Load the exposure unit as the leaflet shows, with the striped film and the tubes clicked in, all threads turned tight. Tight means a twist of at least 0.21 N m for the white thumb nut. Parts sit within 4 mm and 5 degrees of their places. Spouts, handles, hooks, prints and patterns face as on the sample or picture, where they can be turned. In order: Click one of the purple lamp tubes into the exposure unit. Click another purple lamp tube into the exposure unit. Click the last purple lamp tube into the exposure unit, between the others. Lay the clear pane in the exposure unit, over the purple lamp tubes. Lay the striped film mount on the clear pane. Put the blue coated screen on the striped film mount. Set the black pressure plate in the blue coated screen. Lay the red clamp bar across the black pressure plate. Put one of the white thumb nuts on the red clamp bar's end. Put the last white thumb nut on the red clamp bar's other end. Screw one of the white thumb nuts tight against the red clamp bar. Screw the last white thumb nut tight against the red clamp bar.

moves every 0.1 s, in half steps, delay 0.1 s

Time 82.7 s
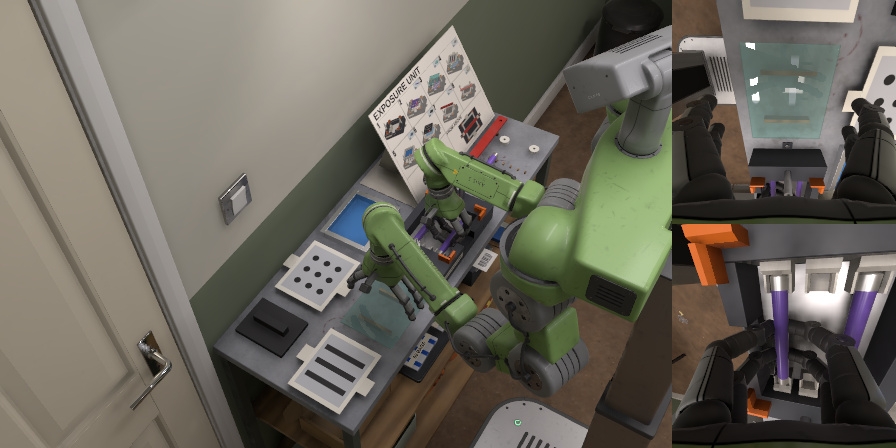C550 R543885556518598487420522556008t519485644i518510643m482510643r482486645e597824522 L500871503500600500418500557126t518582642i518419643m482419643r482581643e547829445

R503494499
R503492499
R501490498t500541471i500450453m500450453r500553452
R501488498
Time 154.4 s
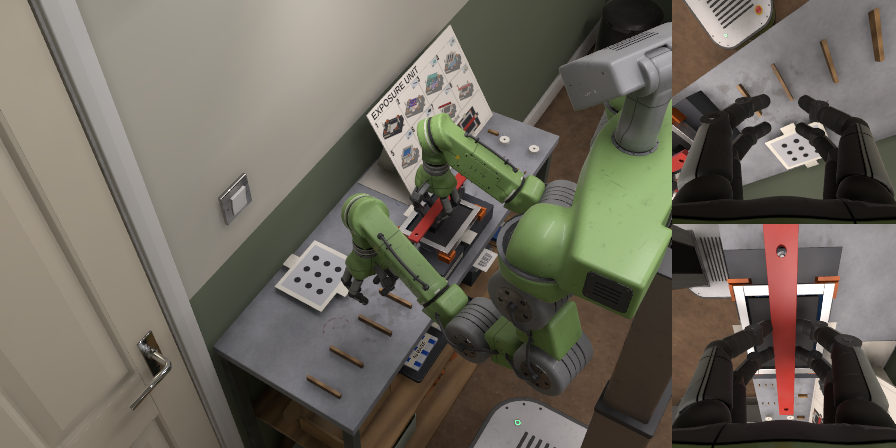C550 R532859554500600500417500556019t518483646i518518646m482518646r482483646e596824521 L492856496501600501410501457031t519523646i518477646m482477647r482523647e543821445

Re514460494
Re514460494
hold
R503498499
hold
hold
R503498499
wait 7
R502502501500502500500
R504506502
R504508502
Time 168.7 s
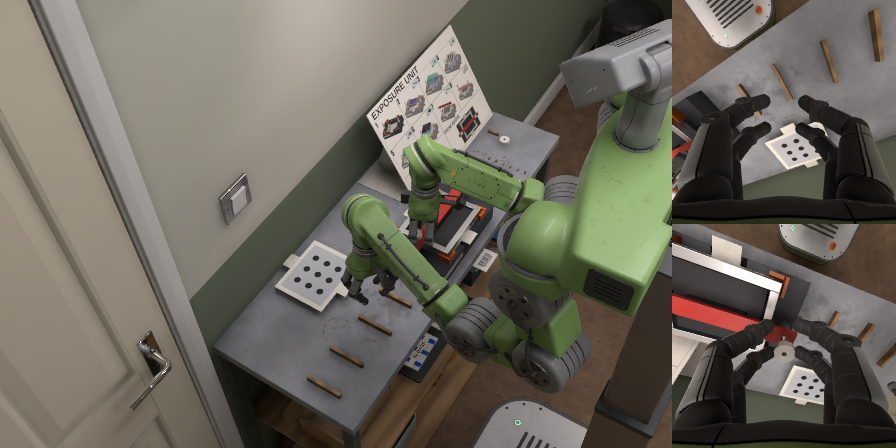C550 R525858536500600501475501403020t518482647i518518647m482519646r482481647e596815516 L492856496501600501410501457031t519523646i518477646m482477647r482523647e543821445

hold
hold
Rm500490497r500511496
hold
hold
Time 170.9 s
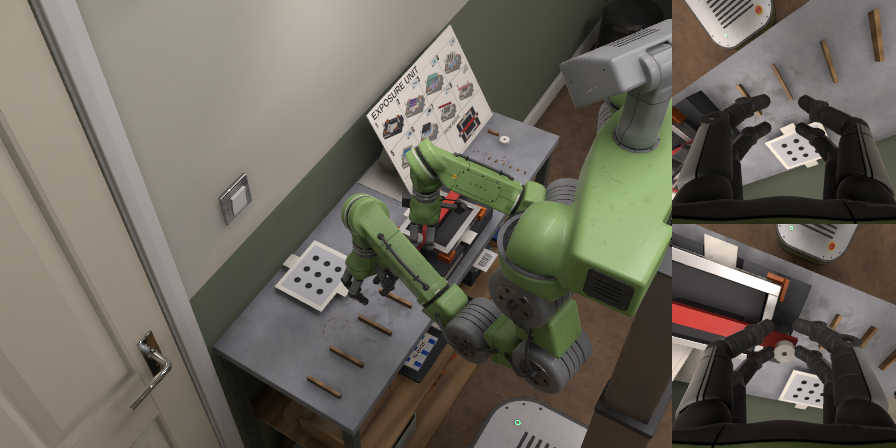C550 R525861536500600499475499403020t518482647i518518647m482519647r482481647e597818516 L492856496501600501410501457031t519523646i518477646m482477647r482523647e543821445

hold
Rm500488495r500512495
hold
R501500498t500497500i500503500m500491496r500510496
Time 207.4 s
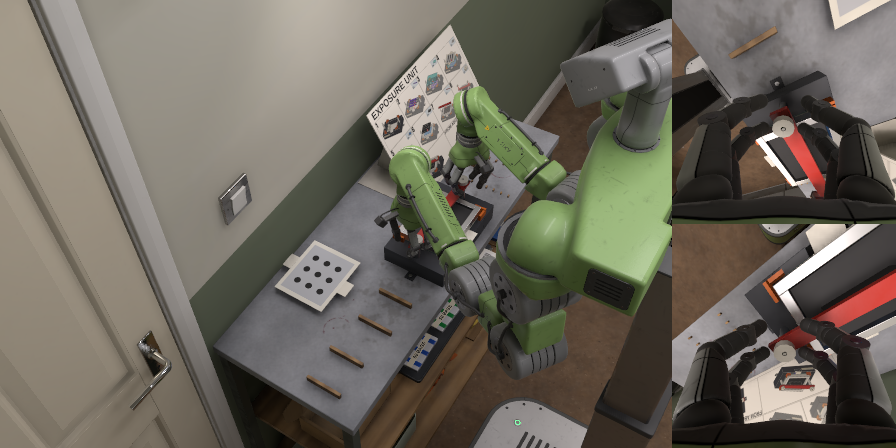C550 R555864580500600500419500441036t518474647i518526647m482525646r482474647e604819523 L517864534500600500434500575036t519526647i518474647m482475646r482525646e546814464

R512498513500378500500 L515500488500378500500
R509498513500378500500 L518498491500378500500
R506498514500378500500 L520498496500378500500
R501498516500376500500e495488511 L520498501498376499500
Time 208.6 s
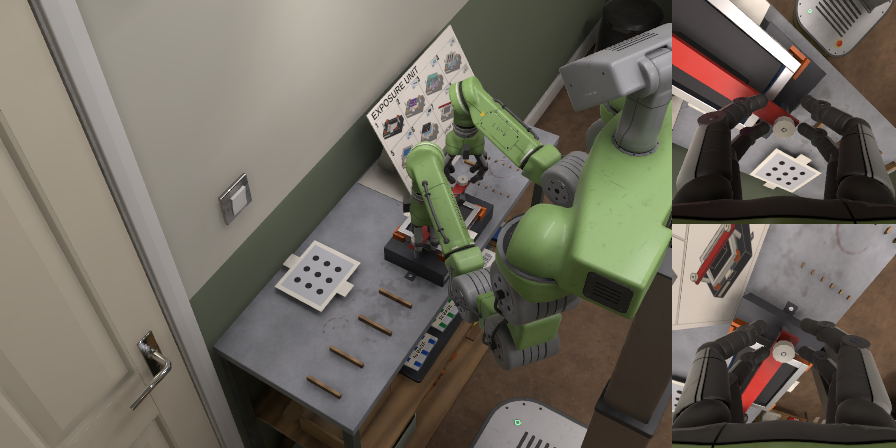C550 R552864588501600500599500516036t518474647i518526647m482525646r482474647e600809529 L525864538500600500525500403036t519526647i518474647m482475646r482525646e547824468

R485498490502380501500 L492498512500380500500e491502518
R488498487500398500500 L491498509500398500500
R493498487500426500500 L493498505502426501500
R497498492500458500500 L496500500502458501500
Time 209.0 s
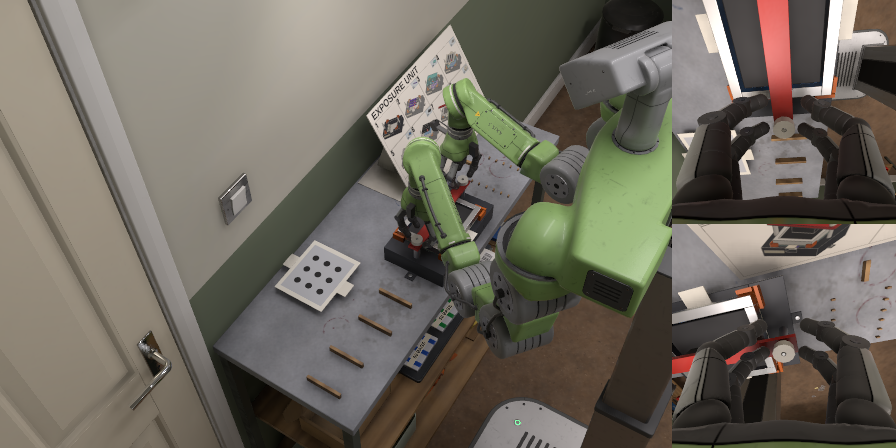C550 R549864586501600500563499578036t518474647i518526647m482525646r482474647e600806528 L523864541500600500583500445036t519526647i518474647m482475646r482525646e546825472

R500500496500484500500 L499498497500484500500
hold
hold
hold
hold
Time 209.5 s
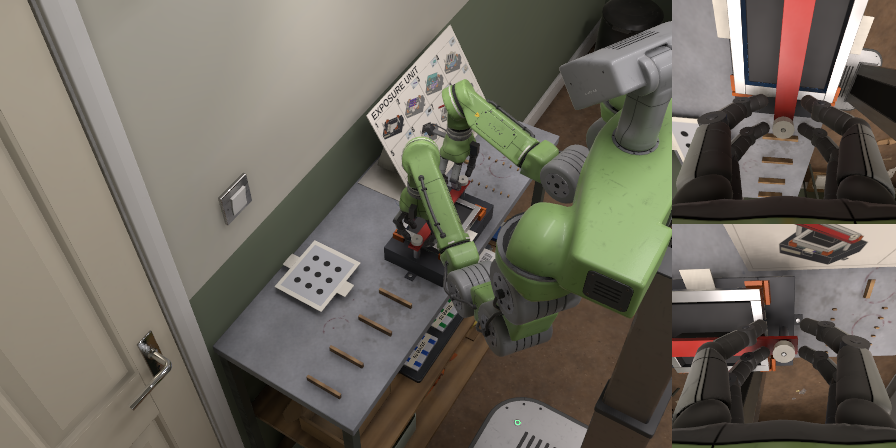C550 R549864586501600500557499582036t518474647i518526647m482525646r482474647e600806528 L523864541500600499587499451036t519526647i518474647m482475646r482525646e546825472

Rt500504500i500495500m500497501r500505500 Lt500495500i500505500m500504501r500496501
Rt500505500m500496501 Lt500494500r500496501
Rt500505500i500495500m500496500r500505500 Lt500494500i500505500m500505500r500495500
Rt500505500i500495500m500494500r500505500 Lt500495500i500505500m500505500r500495500
Rt500508498i500488496m500487496r500513496 Lt500491497i500513496m500514495r500486495
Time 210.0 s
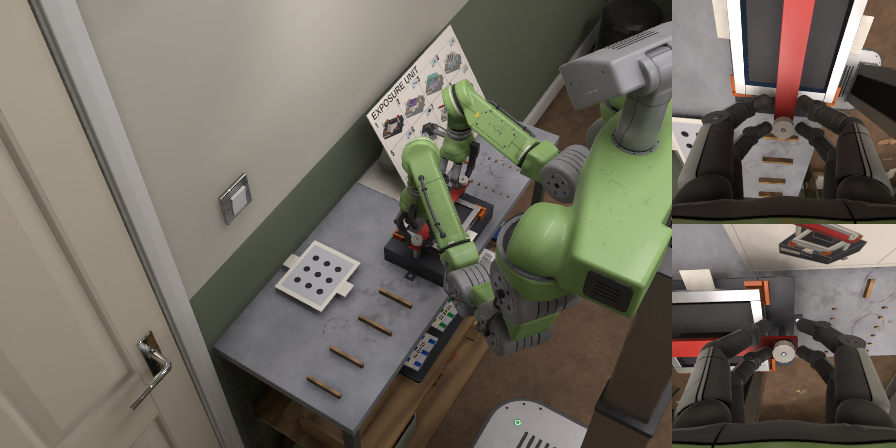C550 R549864586501600500557499582026t518479646i518521647m482522647r482479647e600806528 L523864541500600500587500451025t519520647i518479647m482479647r482521647e546825472

Rt500522490i500467484m500467484r500533484 Lt500479491i500530486m500530486r500470486
Rt500532480i500455468m500454467r500548466 Lt500501501i500500501m500502500r500498500
Rt500494503i500509504m500500501r500501500 Lt500507503i500491504
R501496498502508501500t500489505i500516507 L502498496502508501500
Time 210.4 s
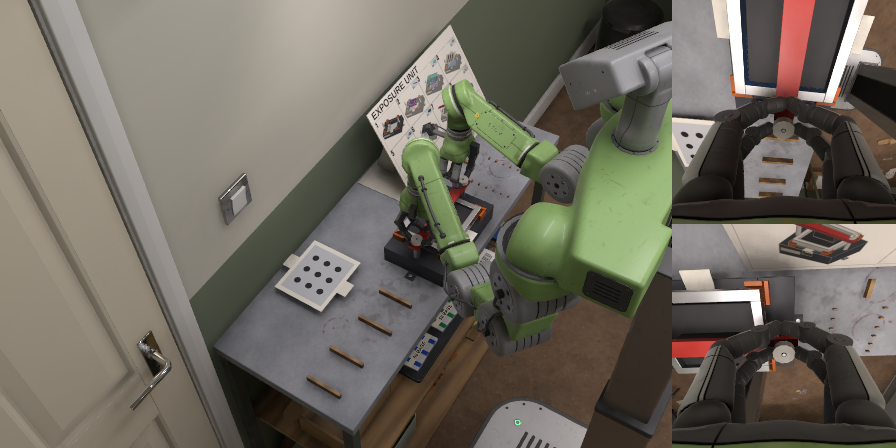C550 R549864586501600500557500582000t518493641i518502639m482517645r482482646e600806528 L523864541500600500587499451003t519511645i518492643m482481647r482519647e546825472

R504496502502530501500i500516507r500501501e498520504 L504498496500528500500t500504501m500503500
R507498504500558500500e496534507 L506500492500558500500r500497499
R511498505500590500500r500504500 L509500487500590500500m500504499r500496499
R515498505500612500500m500498499 L511500483501614498500m500504499
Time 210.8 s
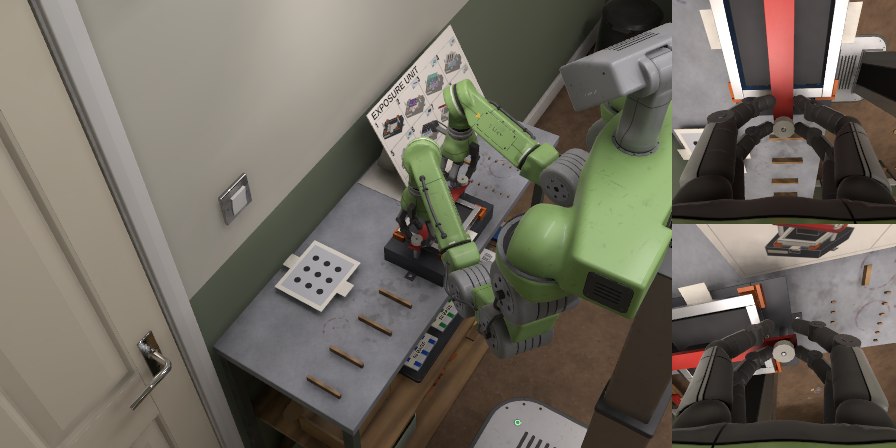C550 R550864587500600501579499562020t518482646i518517646m482520647r482480647e600811529 L524864540500600500569500427019t519517647i518483647m482481647r482520647e547825470

R519498503500622500500t500501500m500497499r500505499 L508500479500622500500r500495499
R519500498500622500500 L504498479500622500500m500504499
R519500494502624501500m500496499r500505498 L499498479500624500500r500494498
R518498491502622501500r500506498 L495500479500622500500m500505498
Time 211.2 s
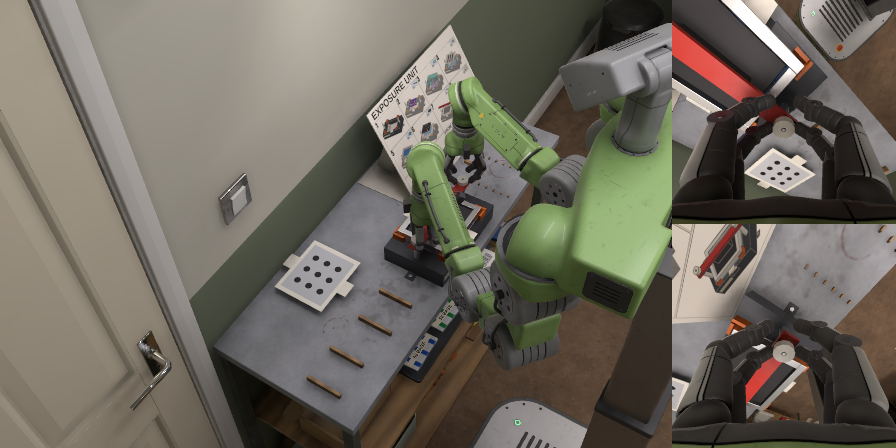C550 R553864588500600500599500490020t518482646i518518646m482520647r482480648e601814529 L525864537500600500499500400019t519518647i518483647m482481647r482520647e548823467

R515498488500622500500 L491500482500622500500
R513500484500624500500m500495499r500506498 L488498485500624500500r500494498e497478487
R510500480500624500500 L484498487500624500500m500506498e496476489
R508498479500624500500m500494498r500507497 L482498491502624501500r500493498e495476493
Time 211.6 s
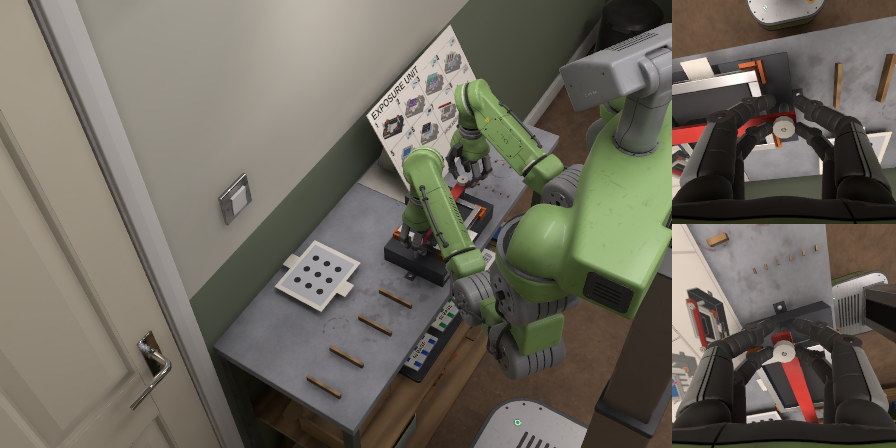C550 R556864585500600501544501410019t518483646i518518646m482520647r482481647e603821526 L523864533501600500415500447019t519518647i518483647m482481647r482519647e548819463

R502498479500622500500 L483498494502624501500e496478496
R496498480500622500500m500494498e500516496 L483498498502624501500m500507498r500493498e493478501
R494498481499624502500r500508497 L483498503500624500500e492476507
R491498482499624502500 L485498508500622500500m500508498r500492498e493474510
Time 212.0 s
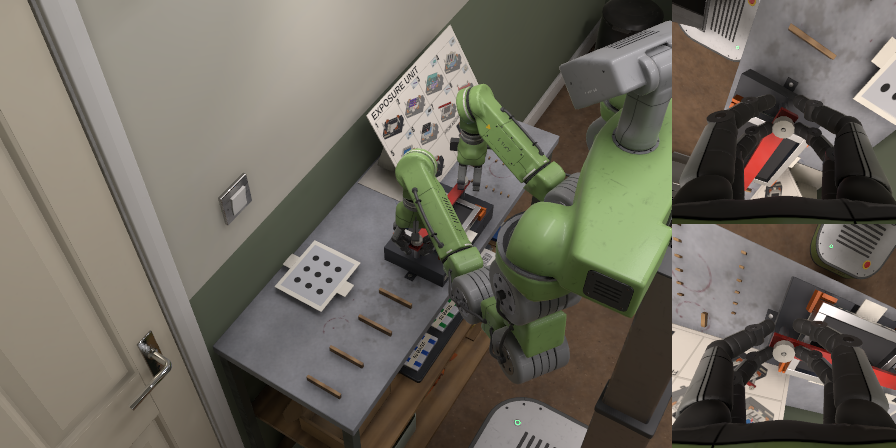C550 R556864581500600501458501409019t518483646i518518646m482519647r482481647e604825525 L519864533501600500406501534019t519518647i518483647m482481647r482519647e546814463

R488498485500622500500m500493498r500508497 L488498510502622501500
R486498488500622500500r500509497 L489498512502624501500m500508497r500492497
R484498492500622500500 L495498515502624501500m500509497
R482498495500624500500m500492497 L499498515502622501500
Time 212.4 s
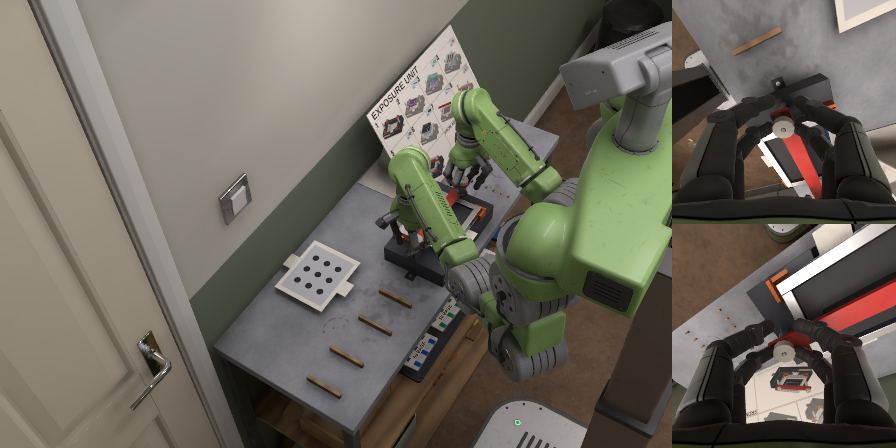C550 R553864579500600501403501476019t518483646i518518646m482520647r482481647e602829526 L516864536501600500468501595019t519518647i518483647m482480647r482519647e545809465

R482498500500624500500 L504498515502622501500
R485498504501622503500r500509497 L506498514502622501500m500510497r500492497
R487496509501622503500m500491497r500510497 L509498513502624501500
R488496510502622501500 L512496511500624500500r500491497
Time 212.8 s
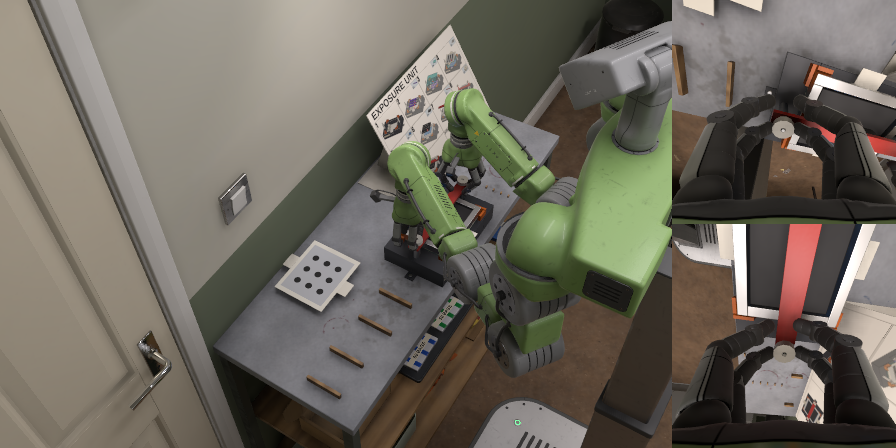C550 R550864580500600500421500561019t518483646i518518646m482519647r482481647e599829528 L517864540500600500554500584019t519518647i518483647m482481647r482519647e545805468

R491496513500624500500 L516496508500622500500m500510497
R495496513502614501500m500490497r500510497 L515498505501612498500
R499496511502588501500 L513496500503588499500m500511497
R499496506502558501500r500511497 L510496498502560501500r500490497
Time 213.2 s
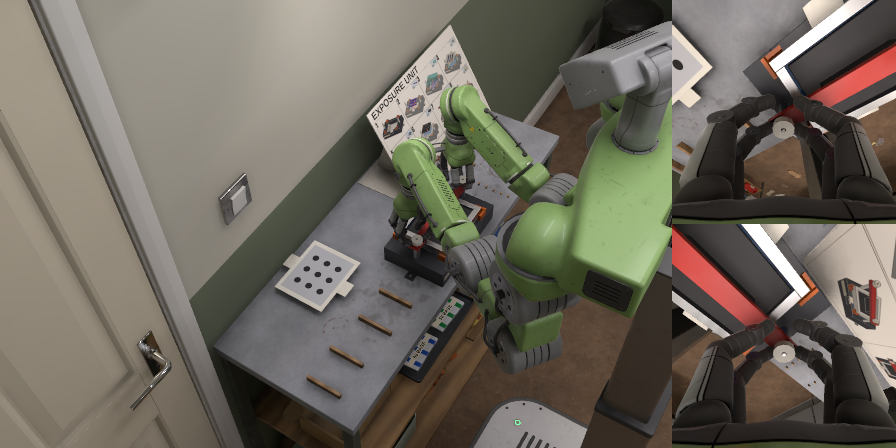C550 R548864583500600500493500600019t518483646i518518646m482519647r482481647e597829530 L520864542501600500599500516019t519518647i518483647m482481647r482519647e546801469

R502498501500528500500m500490497 L505498498500528500500m500511496
hold
Rm500489497r500511496 Lr500489497
hold
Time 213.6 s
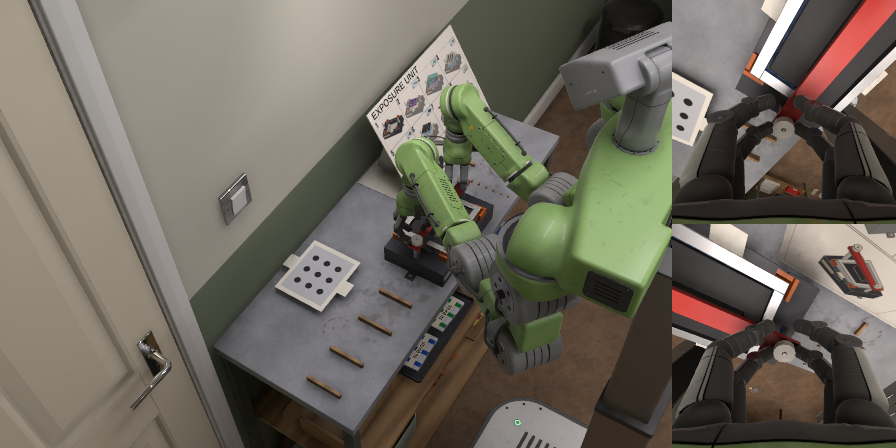C550 R548864584500600500512500599019t518483646i518518646m482519647r482481647e597829531 L521864542500600500600500498019t519518647i518483647m482482647r482519647e546801469

Rt500495500i500504500m500494497r500507496 Lt500504500i500495500m500506496r500493497
R501498498500498500500t500491500i500508500m500498497r500502497 L501498498500498500500t500508500i500491500m500501497r500498497
R500498496500488500500m500499497r500500497 L499498497500488500500m500500497r500500497
R499496493500468500500m500500498r500500498 L495496497500468500500t500505500m500500498r500501498
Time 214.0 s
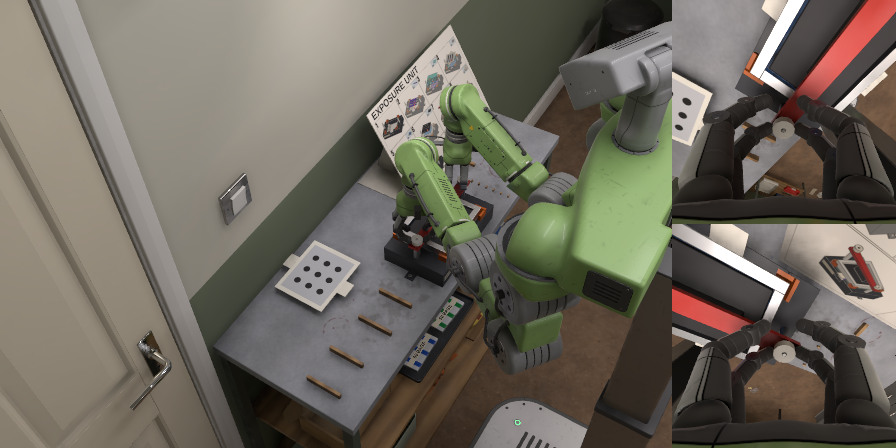C550 R548864584500600500508500600033t518475647i518524646m482520645r482480645e597829531 L521864542501600500600499501033t519524647i518476647m482480645r482520645e546801469

R502496487500440500500m500502499r500499499 L491496495500440500500m500499499r500502499
R506498483500410500500m500503500r500498500 L488498492500410500500m500498500r500502500
R507498481500388500500m500504501r500498500 L486500488500388500500m500497501r500503501
R511498483500378500500m500504502r500497501 L486500484500378500500m500497501r500504502
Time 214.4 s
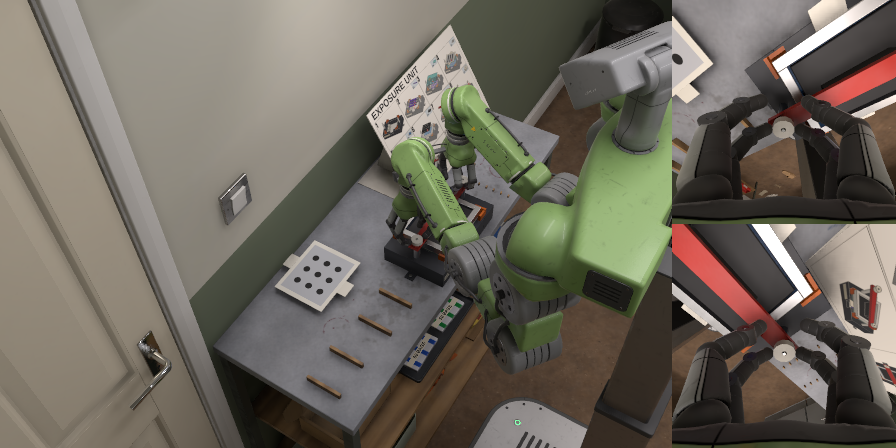C550 R549864581500600500450500587036t518474646i518526646m482522645r482478645e599827528 L518864541501600500582499558037t519526647i518474647m482478645r482522645e545804469

R514498485500378500500m500504502r500496502 L489500481500378500500m500497502
R518498487500378500500 L494498481500378500500m500497502r500503501
R518498491501378498500 L497500479498378499500
R518498496501378498500 L501498480498378499500
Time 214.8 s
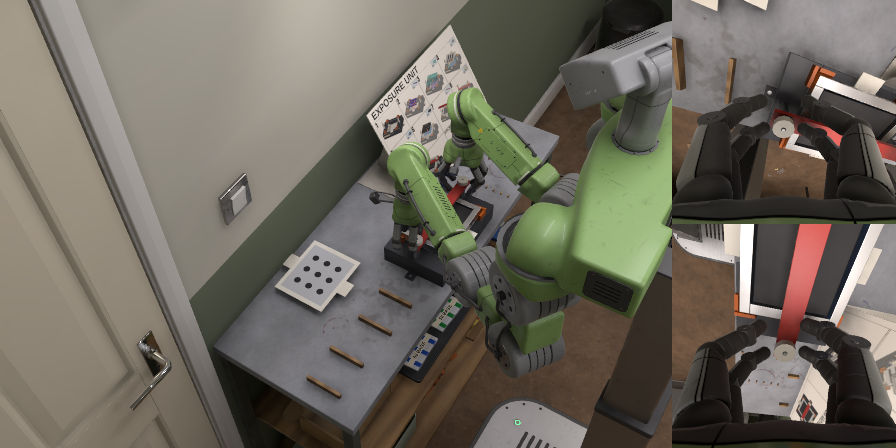C550 R552864579500600501401500516036t518474646i518526646m482526647r482475647e602823525 L516864537501600500507500600037t519526647i518474647m482474647r482526646e545809466

R518500500500378500500 L504500479499376502500
R518500505498378499500 L507500481499376502500
R517498506500376500500e501486503 L513500484500378500500e505516489
R513498509500378500500 L516498486498378499500
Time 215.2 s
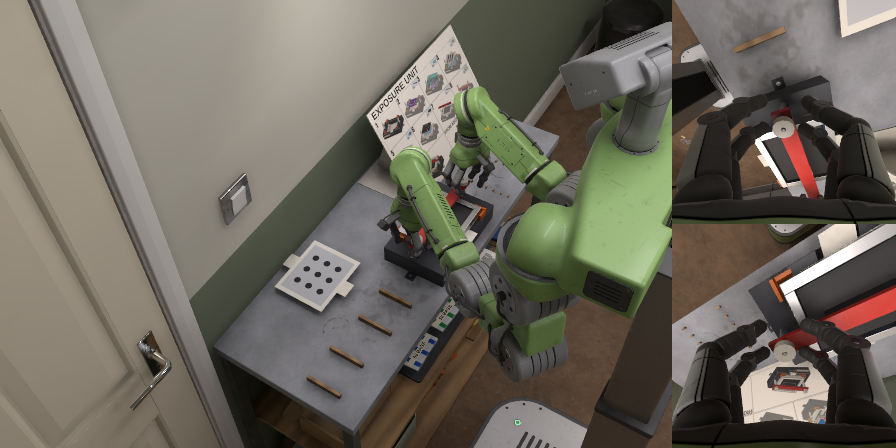C550 R555864580500600500426500433036t518474646i518526646m482526647r482474647e604820523 L517864534500600500426500567037t519526647i518474647m482474647r482526646e546814463

R510498512501378498500 L517498488498378499500
R508498515501378498500e499470506 L517500493500378500500
R503498517500378500500e496474507 L519500498500378500500
R498498517500378500500e492488512 L520498501500378500500e504512504
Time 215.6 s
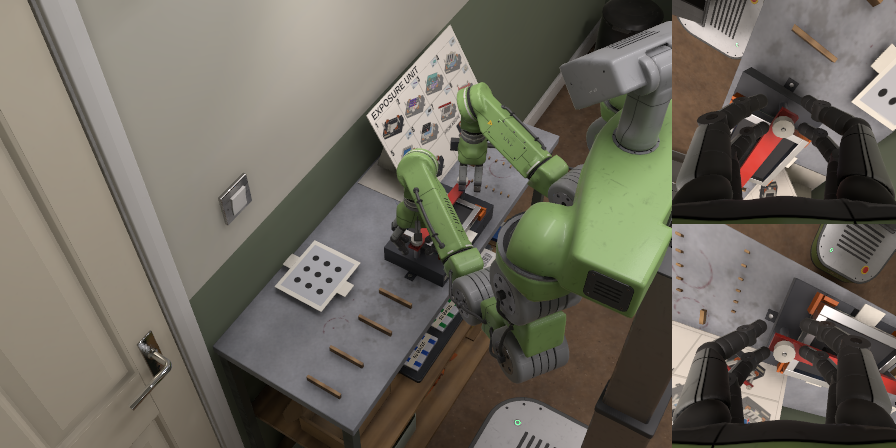C550 R557864584500600500506500400036t518474646i518526646m482526647r482474647e604815525 L521864533500600500401500485037t519526647i518474647m482474647r482526646e548818462

R495498515500378500500e491494513 L518498505500378500500
R491496513500378500500e489494512 L515498510501378498500e501508507
R488498510500378500500 L512500513501378498500
R485498508502378501500 L509498513500378500500
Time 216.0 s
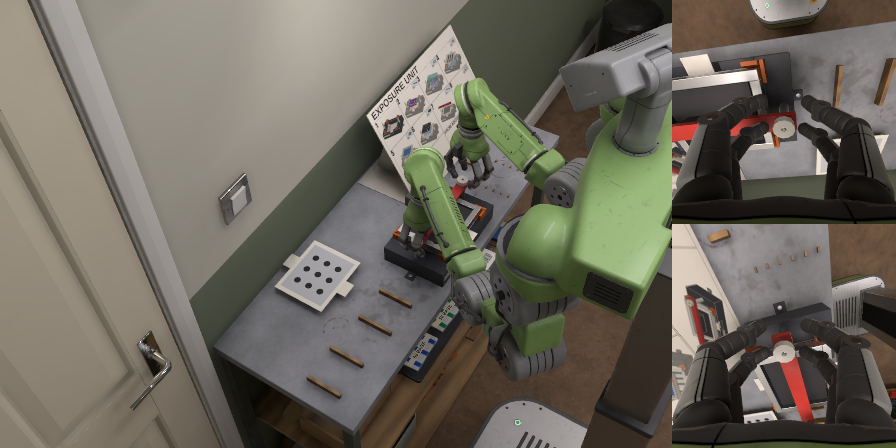C550 R555864587501600500581499442036t518474646i518526646m482526647r482474647e602813527 L524864535500600500450500414037t519526647i518474647m482474647r482526646e548820464

R483498503502376501500 L505498516500378500500
R483498498500378500500 L501498516501378498500
R482498495500378500500 L497498514501378498500
R484498492500378500500 L494498512500376500500
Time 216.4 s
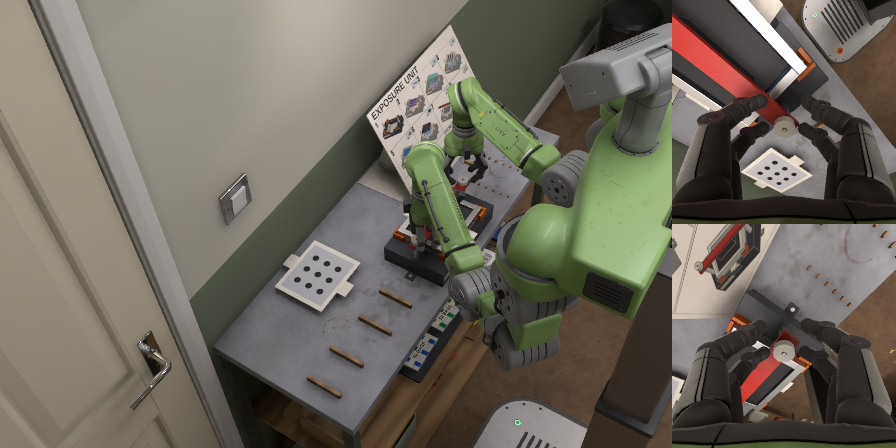C550 R551864588501600500596499527036t518474646i518526646m482526647r482474647e600809529 L525864539501600500536500407037t519526647i518474647m482474647r482526646e547824469

R486498488500388500500 L490498511500386500500
R490498488500412500500 L492498507500412500500
R494498490500440500500 L494498504500442500500
R498498495500470500500 L498498499500472500500
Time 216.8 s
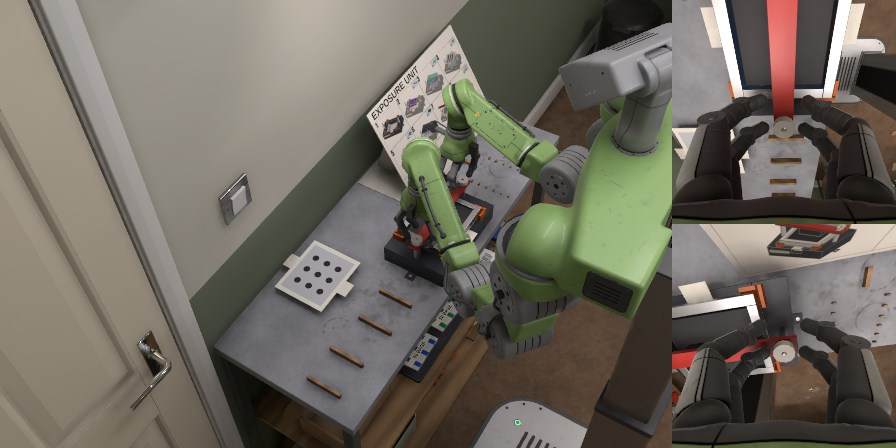C550 R549864586501600500560499580036t518474646i518526646m482526647r482474647e600806528 L523864541501600500585499448037t519526647i518474647m482474647r482526646e546825472

hold
Re496548503
Re498550504
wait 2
Rm500485500r500514500
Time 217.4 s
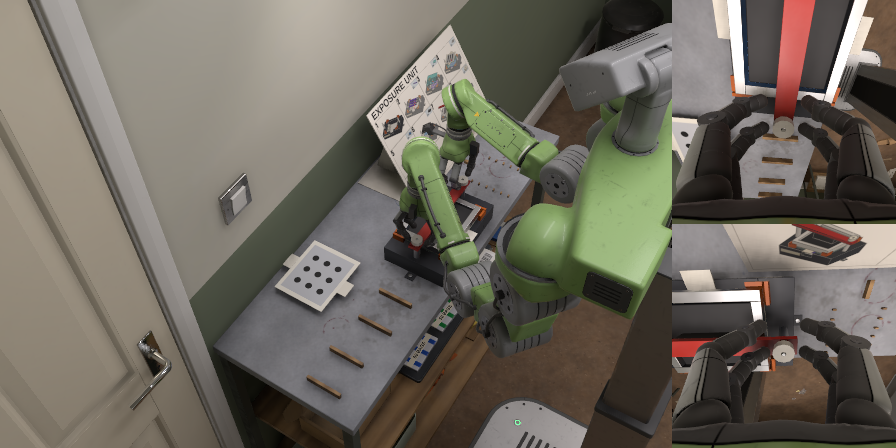C550 R549864586501600500557499582036t518474646i518526646m482526647r482474647e600806528 L523864541501600500587499451037t519526647i518474647m482474647r482526646e546825472

Rm500475491r500524491
Rm500476490r500524490
Rm500476489r500524489
Rm500476489r500524489
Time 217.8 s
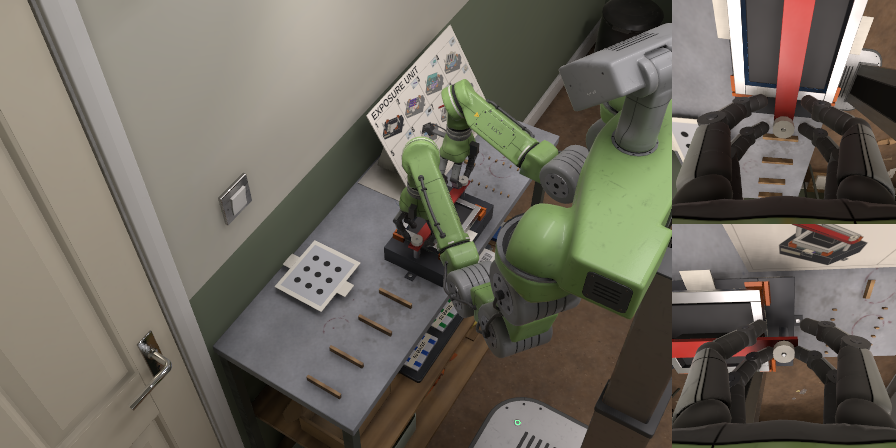C550 R549864586501600500557499582036t518474646i518526646m482518646r482481646e600806528 L523864541501600500587499451037t519526647i518474647m482474647r482526646e546825472

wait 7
R502494496
hold
hold
Lm500510500r500490500
Lm500523493r500478494
Lm500525491r500476491
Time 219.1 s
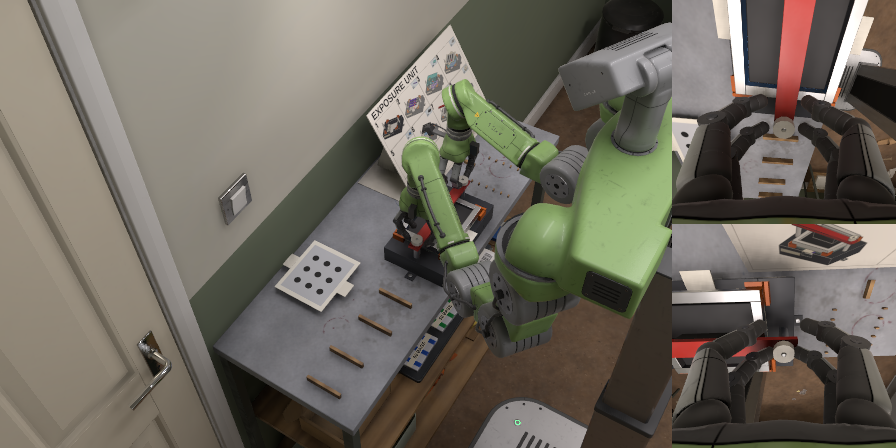C550 R549864586500600500557499582036t518474646i518526646m482518646r482481646e600806528 L523864541501600500587499451037t519526647i518474647m482478647r482522647e546825472

Lm500524490r500476490
Lm500524489r500476489
hold
hold
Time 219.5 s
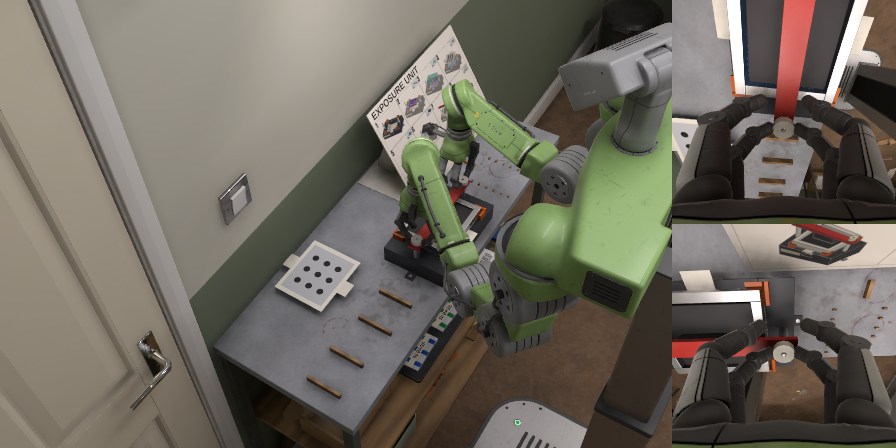C550 R549864586500600500557499582036t518474646i518526646m482517646r482481646e600806528 L523864541501600500587499451037t519526647i518474647m482482646r482518646e546826472

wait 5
L500494496
hold
hold
R504494500500524500500e497518505 L503496495502522501500
R508494502500550500500 L506496492502550501500
R512494504500580500500e499530506 L509496487500580500500
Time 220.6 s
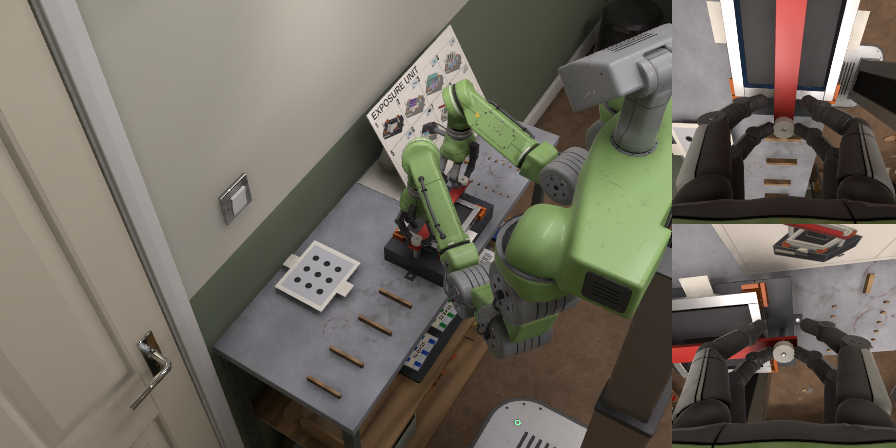C550 R549864587500600500570500571036t518474646i518526646m482517645r482481646e600809528 L523864541501600500577500437037t519526647i518474647m482482646r482518646e546826471

R513496505500602500500 L511496483500602500500
R517496502500614500500 L507496481500614500500
R519494498500614500500 L504496479502616501500
R518494496500616500500 L500496478502616501500
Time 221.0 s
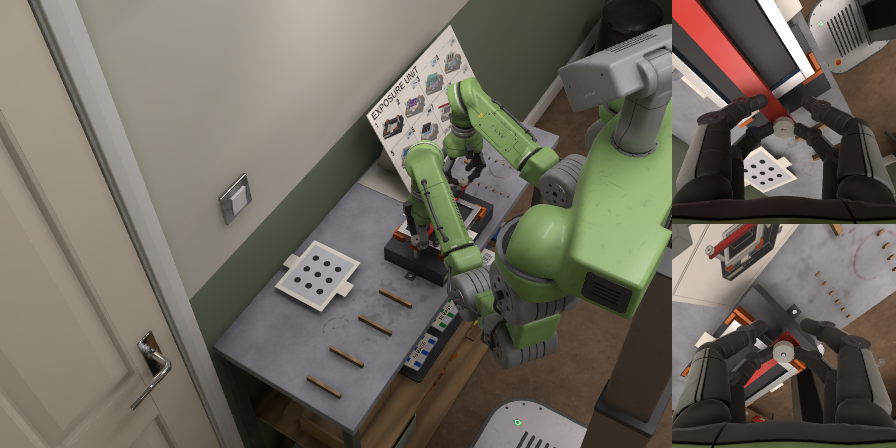C550 R553864588500600500600500501036t518474646i518526646m482517645r482481646e601815528 L525864538501600500510500401037t519526647i518474647m482482646r482518646e547824467

R517494493501616498500 L497496479501616503500
R517494488501616498500 L494496481499616502500
R514496485500616500500 L491496482500616500500e499474488
R511496483500616500500 L488496485500616500500e496474489
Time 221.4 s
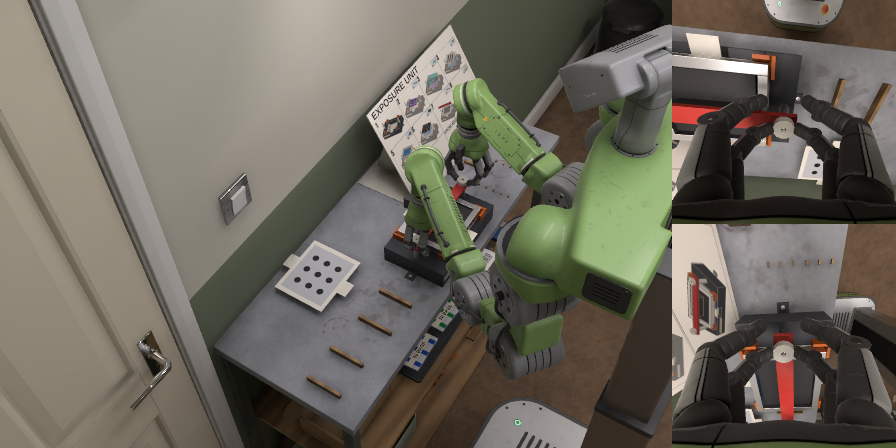C550 R556864587500600501575500433036t518474646i518526646m482517646r482481646e602818527 L524864534501600500441500419037t519526647i518474647m482482646r482518646e548822464

R509494482500616500500 L484496487502616501500e496478494
R505494480499616502500 L484496492502616501500e495480497
R501496480499616502500 L482496495502616501500e495478497
R498496481500616500500 L483494498502616501500e495476502
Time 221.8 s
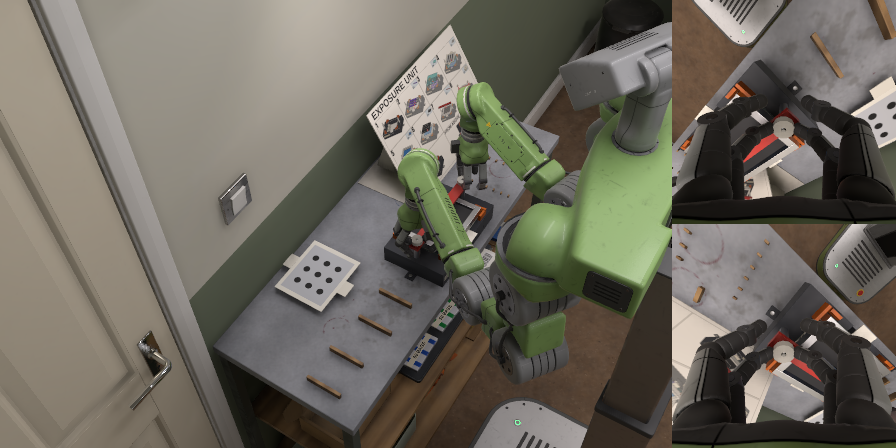C550 R557864583500600500489500401036t518474646i518526646m482517646r482481646e604824525 L520864533501600500400501501037t519526647i518474647m482482646r482518646e547816462

R496494482500616500500 L483494503502616501500e493476505
R493494483500616500500 L486496506502616501500
R489496486502616501500 L487494509502616501500
R488496489502616501500 L490494511502616501500
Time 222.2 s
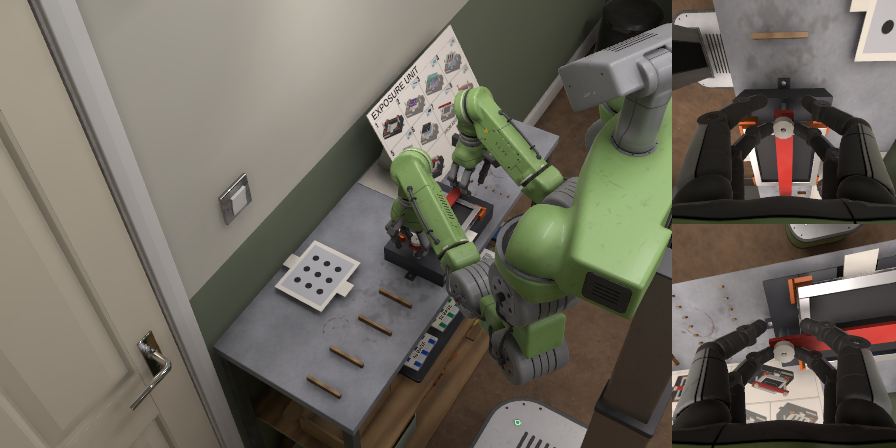C550 R555864580501600500425501434036t518474646i518526646m482518646r482482646e603827525 L517864534501600499427501568037t519526647i518474647m482482646r482518646e546812463

R486494493501616503500 L494496512502616501500
R485494495499616502500 L497494514503616499500
R486496497500616500500 L502494514503616499500
R486496502500618500500 L506496514502618501500
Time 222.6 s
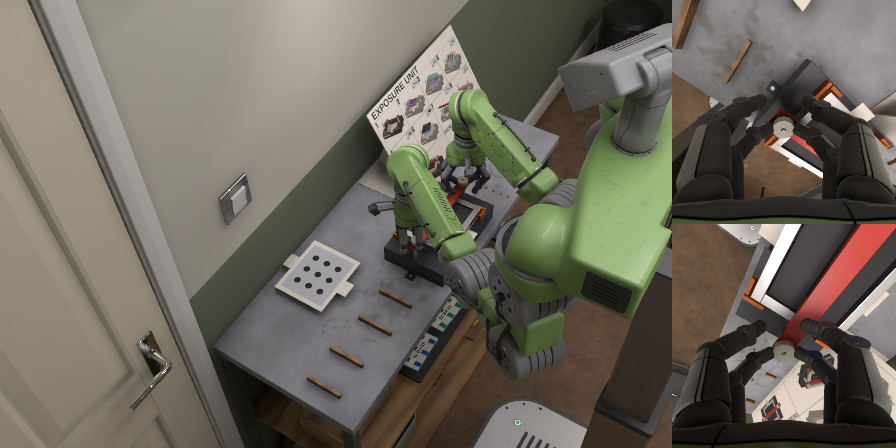C550 R551864579500600500402500522036t518474646i518526646m482518646r482482646e601829526 L516864538501600500513500599037t519526647i518474647m482482646r482518646e545807466

R487496504502614501500 L509496513502614501500
R491496504502594501500 L509496509500594500500
R491496500499568502500 L507496504501568498500
R493496496500538500500 L502496501503538499500
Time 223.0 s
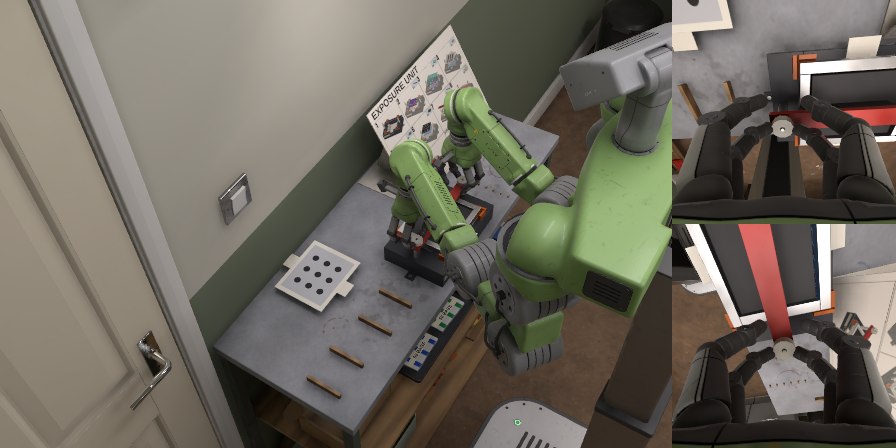C550 R550863581500600500437500578036t518474646i518526646m482518646r482482646e599829528 L518864540500600499572500570037t519526647i518474647m482480646r482517645e545804468

Lr500479491
R498498495500502500500 Lm500526489
hold
R500498496500502500500 L498498499500502500500r500478490
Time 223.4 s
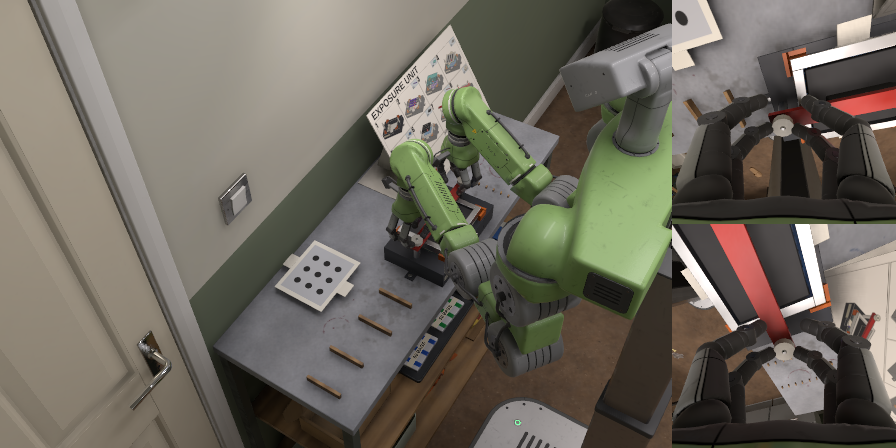C550 R549863581500600501442500582036t518474646i518526646m482518646r482482645e598829529 L518864540501600500576499565037t519526647i518474647m482480646r482517645e545804468

R497498496500514500500 L498498499500514500500
R496498498500526500500 L500498500500526500500
R498498499500532500500 L502498501500530500500
R498498499500530500500 L503498499500530500500
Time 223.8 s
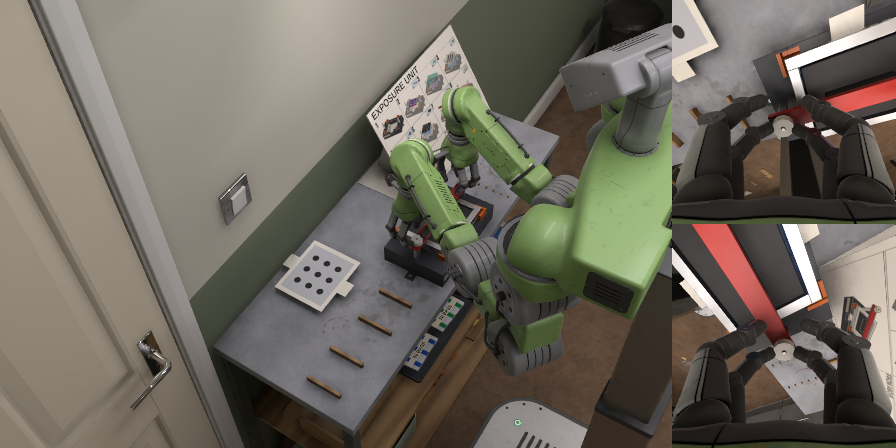C550 R549863582500600501455499590036t518474646i518526646m482518646r482482645e598829529 L518864541501600500585499552037t519526647i518474647m482481646r482517645e545803469

R498498499500520500500 L501498498502520501500
hold
R502498496
hold
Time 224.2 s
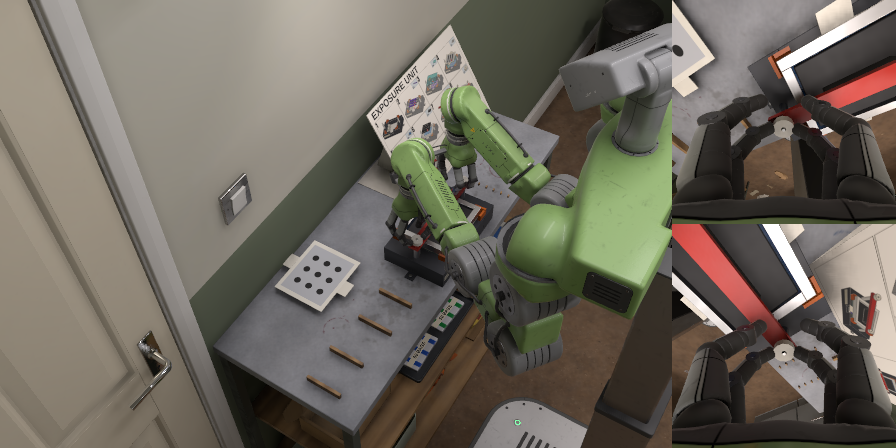C550 R548863582500600501462500593036t518474646i518526646m482518646r482482645e598829529 L518863541500600500589499545037t519526647i518474647m482482646r482518645e545803468

hold
hold
R502500496
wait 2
Rm500481492r500518493 Lm500519493r500482493
R502500496m500493498r500506498 Lm500507498r500494498
Rm500501500r500499500e501492498 Lm500499500r500501500e499502502
Rt500498500i500502500 Lt500502500i500498500m500499500r500501500
Rt500497500i500503500m500501500r500498500 Lt500503500i500497500m500498500r500501500
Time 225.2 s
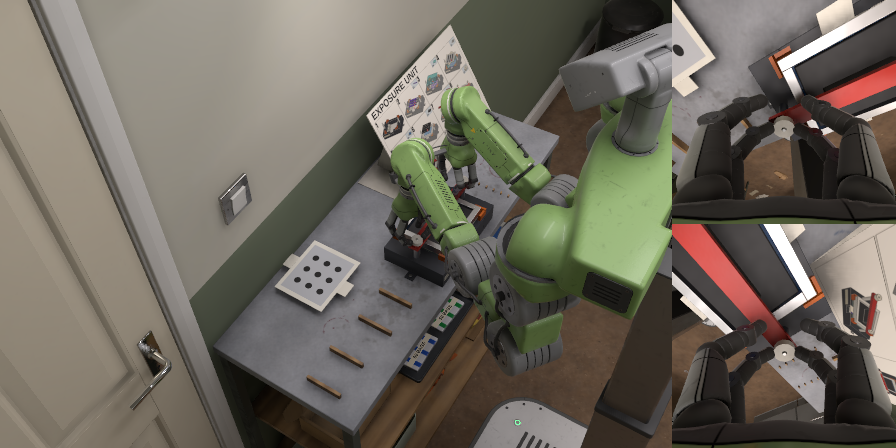C550 R548864582500600501463500593036t518474646i518526646m482521646r482480646e598828529 L518863541500600500589499545037t519526647i518474647m482481646r482520646e545803468

Rt500496500i500504500m500501500r500498500 Lt500504500i500496500m500498500r500501500
Rt500494500i500506500m500506500r500492500 L502498496t500506500i500494500m500492500r500507500
R502496496t500490500i500511500m500517500r500485501 L502496496t500510500i500490500m500484500r500516500
R502488496i500509500m500517500r500485501 L502488496i500491500m500484500r500516500
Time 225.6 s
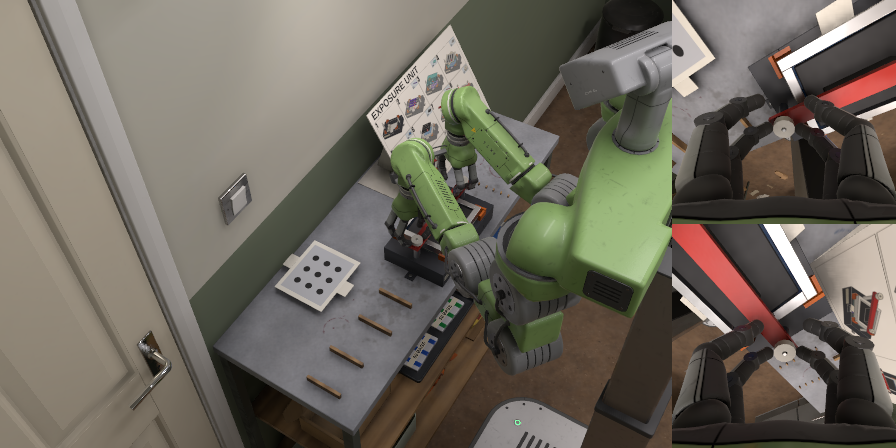C550 R548864582500600500463500593047t518468647i518531647m482524646r482476646e598828529 L518863541500600500589499545048t519532647i518469647m482476646r482524646e545803468

R503476499t500496500i500505500m500511500 L500478496t500504500i500495500
R504458504 L495460488
R511442514r500497500 L489442481r500502501
R520434526e498466508 L480434468e492498489
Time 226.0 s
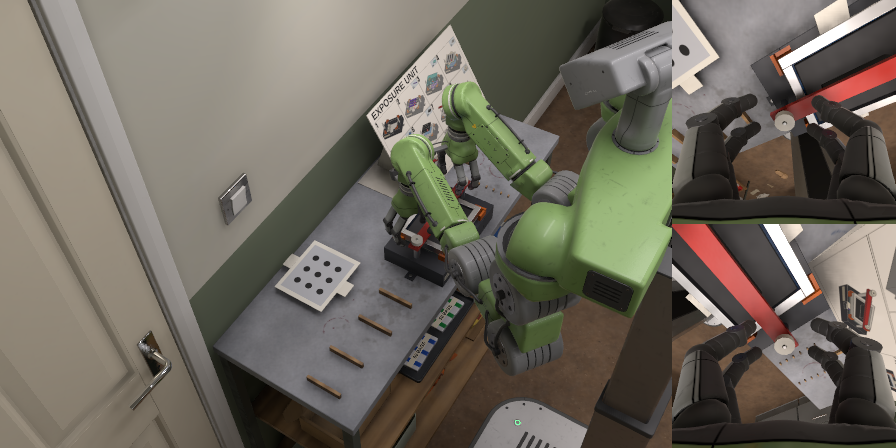C550 R549858583500600501463499593060t518462647i518538647m482538647r482463647e598822530 L518857540500600501589499545060t519538647i518462647m482463646r482538646e545799467

R528436537r500499500 L472438457
R534450544 L468454448e490508479
R535466547 L466468447e490510479
R527482536e499488515 L473484460e492510485
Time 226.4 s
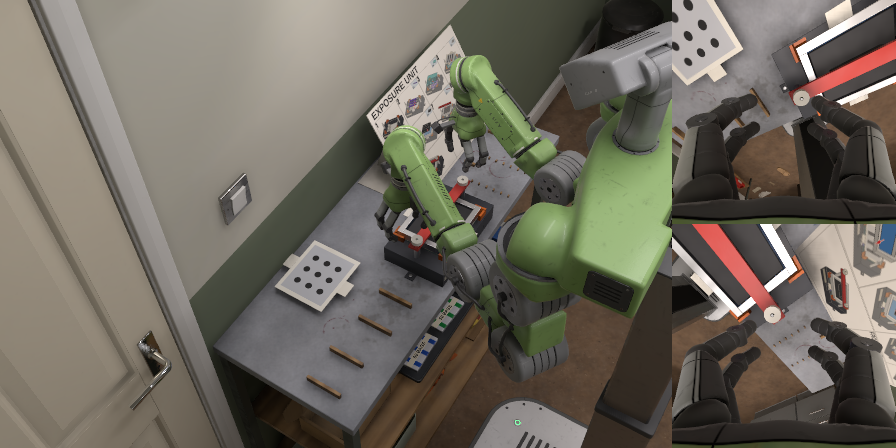C550 R555846591500600500463500593060t518462647i518538647m482538647r482462647e598811534 L512846531500600501589499545060t519538647i518462647m482462646r482538647e544801462

R518490522 L482492473e495504493
R509498509 L492500485
hold
hold
